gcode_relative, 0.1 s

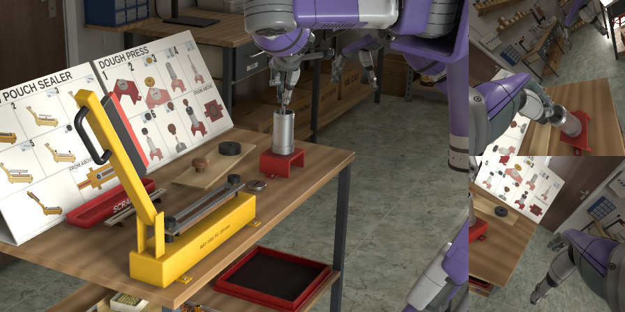R 371 -196 174, 0 0 -100, 100 0 0, 96, tips 15 -12 123, 21 106 124, 4 106 125, -13 107 122. L 421 71 185, 12 -7 -99, -64 76 -13, 0, tips 17 -40 124, 23 -53 125, 6 -54 126, -10 -43 56. Base. Camera -506 1616 737, 53 -77 -36, -82 -57 1

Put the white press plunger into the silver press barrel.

T2 M100 (thumb) -0.2 3.0 0.1
T2 M100 (index) 0.7 -1.7 0.7
T2 M100 (middle) 0.3 -1.9 -0.2
